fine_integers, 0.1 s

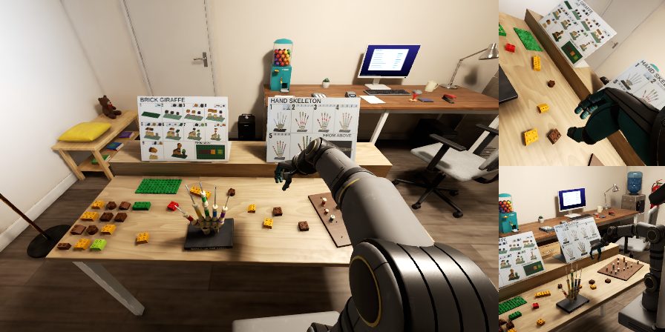R 484 10 972, -1 10 -99, 97 23 1, 25, tips 13 21 105, 21 58 105, 5 58 105. Base. Camera 25 152 1415, 78 -6 -62, -7 -100 0
48357,982,97212,-18986,-24081,-1161,2472,1265,2066,10453,2050,5778,10548,520,5817,10514,0,0,0

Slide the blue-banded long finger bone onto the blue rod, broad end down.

49332,-5468,94499,-19228,-23894,-1128,2491,1315,2026,10498,2048,5784,10547,519,5850,10567,7,18,-1
